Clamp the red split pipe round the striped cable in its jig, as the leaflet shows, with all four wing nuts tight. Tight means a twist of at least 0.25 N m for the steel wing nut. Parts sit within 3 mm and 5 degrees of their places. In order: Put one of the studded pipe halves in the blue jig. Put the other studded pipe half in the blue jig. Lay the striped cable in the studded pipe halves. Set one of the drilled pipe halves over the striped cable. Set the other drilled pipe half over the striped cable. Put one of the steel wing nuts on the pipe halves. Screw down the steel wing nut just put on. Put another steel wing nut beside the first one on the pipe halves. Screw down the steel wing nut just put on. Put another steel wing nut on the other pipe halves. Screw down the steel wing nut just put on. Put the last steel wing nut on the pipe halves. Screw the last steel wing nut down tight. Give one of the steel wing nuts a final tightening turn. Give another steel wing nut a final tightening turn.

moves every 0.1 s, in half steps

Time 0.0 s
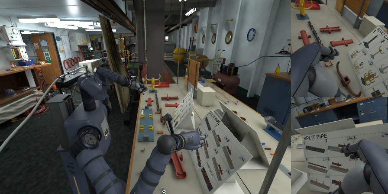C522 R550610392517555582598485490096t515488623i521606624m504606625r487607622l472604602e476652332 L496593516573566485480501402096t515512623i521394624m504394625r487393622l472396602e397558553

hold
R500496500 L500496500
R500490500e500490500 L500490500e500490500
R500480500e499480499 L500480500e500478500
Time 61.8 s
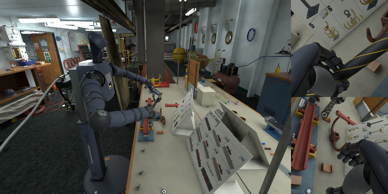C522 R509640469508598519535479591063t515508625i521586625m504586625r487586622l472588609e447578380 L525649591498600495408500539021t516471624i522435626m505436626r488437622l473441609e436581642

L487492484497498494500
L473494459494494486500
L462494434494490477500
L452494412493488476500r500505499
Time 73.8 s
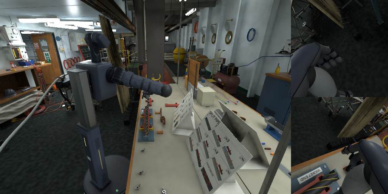C522 R495640577489598517446479581071t515488623i516606624m506544574r490540566l479539560e532579476 L393641628500600500506500400064t515493624i521414625m504414625r488413622l472411609e316612594

B500500532
B500500523
R501500499 L501498499 B500500514
R503500497 L503498500 B501500506
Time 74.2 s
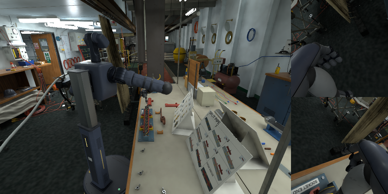C522 R489640584487598517440479577071t515488623i516606624m506544574r490540566l479539560e534579486 L384641628500600500514500401064t515493624i521414625m504414625r488413622l472411609e310613588

L503500500 B507500501
B516500499
B526500501
B536500502
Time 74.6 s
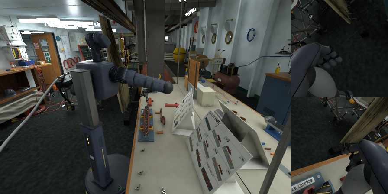C522 R493640588488598517440479577071t515488623i516606624m506544574r490540566l479539560e538578490 L388640633500600500513500401064t515493624i521414625m504414625r488413622l472411609e314613594

B545500503
B553500503
B559500503
B563500502
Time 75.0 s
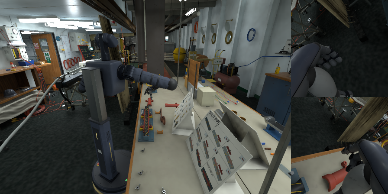C522 R505640608487598517440479577071t515488623i516606624m506544574r490540566l479539560e550578510 L400641652500600500513500401064t515493624i521414625m504414625r488413622l472411609e326613613

B565500501
B566500501
B565500501
B562500501
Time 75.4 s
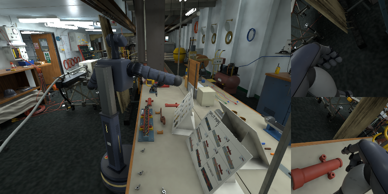C522 R520640633487598516440479577071t515488623i516606624m506544574r490540566l479539560e565578535 L415641677500600500514500401064t515493624i521414625m504414625r488413622l472411609e341613637

B558500501
B553500501
B545500501
B536500501
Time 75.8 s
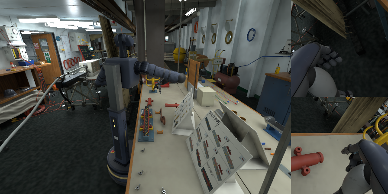C522 R532641654487598516439479577071t515488623i516606624m506544574r490540566l479539560e577578555 L427641698500600500514500401064t515493624i521414625m504414625r488413622l472411609e353613657

B526500501
B516500501
B506500499
B501500493
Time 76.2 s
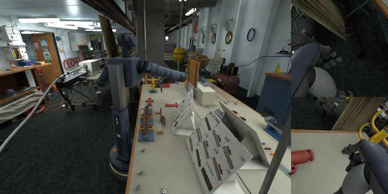C522 R536640661487598516439479577071t515488623i516606624m506544574r490540566l479539560e581578563 L431641704500600500514500401064t515493624i521414625m504414625r488413622l472411609e357613663

B499500483
B499500472
L503500500500502500500 B500500463
B500500456
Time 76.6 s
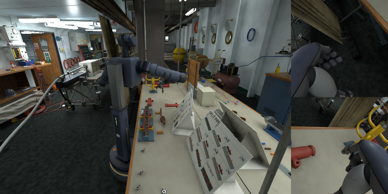C522 R541640654488598517445479581071t515488623i516606624m506544574r490540566l479539560e579578552 L439641704500600500506500400064t515493624i521414625m504414625r488413622l472411609e363613669

R501500499 L503500500 B500500449
B500500442
B500500435
R501500499 B500500430
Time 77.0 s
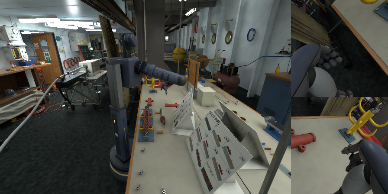C522 R551640636492598519460479589071t515488623i516606624m506544574r490540566l479539560e571578530 L460641704500600500489500401064t515493624i521414625m504414625r488413622l472411609e379613682

B500500426
B500500423
B499500421
B499500420
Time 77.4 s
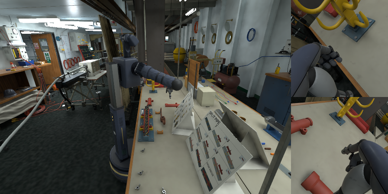C522 R560640609496598521482479596071t515488623i516606624m506544574r490540566l479539560e555578502 L487641697500600500466500406064t515493624i521414625m504414625r488413622l472411609e403613695

B500500420
R499500499 B500500422
R500500500 B500500426
B500500430
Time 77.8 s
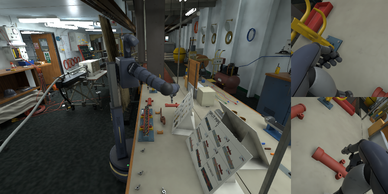C522 R563640581501598521505479598071t515488623i516606624m506544574r490540566l479539560e532578478 L513641683500600500444500417064t515493624i521414625m504414625r488413622l472411609e430613702

B500500434
B499500441
B499500448
B500500456
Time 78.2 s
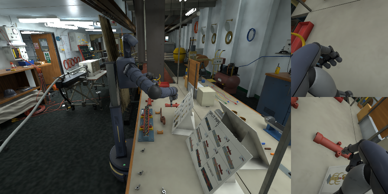C522 R560640559505598520523479595071t515488623i516606624m506544574r490540566l479539560e510578464 L529641669500600500430500429064t515493624i521414625m504414625r488413622l472411609e452613703

R500500503 B500500465
L500500503 B500500474
B500500483
R500498503
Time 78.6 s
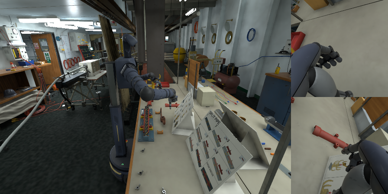C522 R557640550507598520531479593071t515488623i516606624m506544574r490540566l479539560e500578459 L536641662500600500424500435064t515493624i521414625m504414625r488413622l472411609e462613702

L499500501
hold
hold
hold
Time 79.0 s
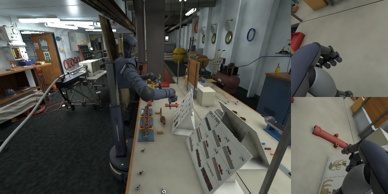C522 R557640550507598520531479593071t515488623i516606624m506544574r490540566l479539560e500578459 L536641662500600500424500435064t515493624i521414625m504414625r488413622l472411609e462613702

hold
hold
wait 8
R499504513499504496500t500504501i499498500 L514502494501496501500
R496510527499506490500t500515502i499490502 L531504489500490503500
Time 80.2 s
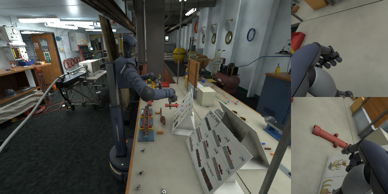C522 R557640551508598519532479592071t515489623i515605624m506544574r490540566l479539560e500579459 L537641662500600500425500434064t515493624i521414625m504414625r488413622l472411609e463614701

R496516544500510486500t500517498i499488501 L551506483501484504500
R494520559500514483500t500514495i500485496e504550521 L564508479503482506500
R496516561501514482500t500511488i500488492e497568528 L562508477503482506500
R496514549503512486500t501511485i501487483 L551504475501486504500e579492480
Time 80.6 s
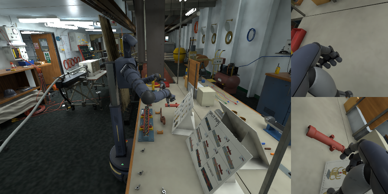C522 R557644563521596518537475589042t515508619i515587621m506544574r490540566l479539560e501588463 L549643657495600501434498425064t515493624i521414625m504414625r488413622l472411609e479621689

R494512542503510492500t500506490i501490486 L541502479503488503500e592438533
R496512541503510492500t501505493i501496493 L537504489503486503500e591420542
R499514544503510492500t500502499i500500501 L541508490501486504500e582432520
R497520559504512493500t500501498i500499499 L554510475503482506500e595436493
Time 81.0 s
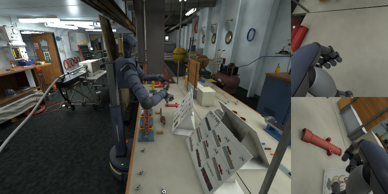C522 R556647572529594518542470586030t516516608i516579610m506544574r490540566l479539560e500600470 L558644654493600503442498419064t515493624i521414625m504414625r488413622l472411609e498607694

R494524576506516494500t500502500i500496498m500500499r500501499l500500499 L568510460504476507500e610436466
R496528586506518494500t500507499i501492496m500500497r500500497l500500497 L571512446504474507500e610440441
R497528593503520497500t500501499i500500499m500500499r500500499l500500499 L568512435506472506500e600450419
R494528596501522499500m500500501r500500501l500500501 L552514422507472507500e590454404
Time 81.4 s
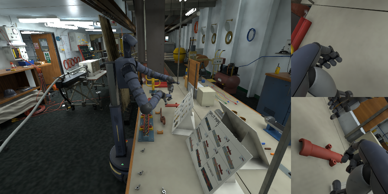C522 R556653591533593518552466578023t516520607i517573607m506544572r490540564l479539558e497619489 L573647642487599505460499409064t515493624i521414625m504414625r488413622l472411609e522595682

R492530599497522497500 L534514412507472507500e576458393
R493530598492522494500t500498500 L523520409508472506500e557470387
R493530598486522492500e487540632 L514530409508474506500e541482380
R493530589483520489500e490524620 L508544429507476504500e524494391
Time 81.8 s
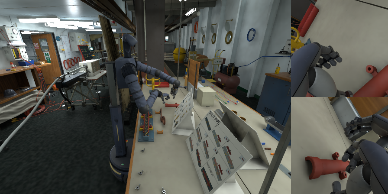C522 R554660612538592507564468570028t516517607i516577607m506544574r490540566l478539560e492632516 L579652623480598508480504402064t515493624i521414625m504414625r488413622l472411609e535588656

R494526576483518486500e486514605 L506554458507478504500e507508411
R494524554487514487500 L501552482504486504500
R496520533492508492500 L500540494501494501500
R497514514 L500522500
